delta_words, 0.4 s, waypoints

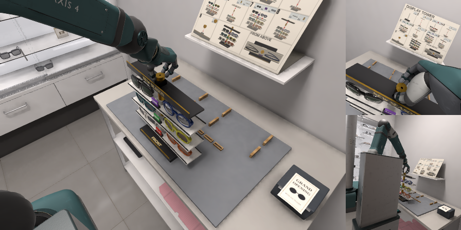R -55 370 549, -20 94 28, 82 0 57, 26, tips 13 25 124, 22 64 125, 5 67 125. Base. Camera 712, -2 71 70, 100 3 0

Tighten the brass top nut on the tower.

R right 1 near 1 tipaway 0 open 14t501494500i499510500m500507500 B500500500
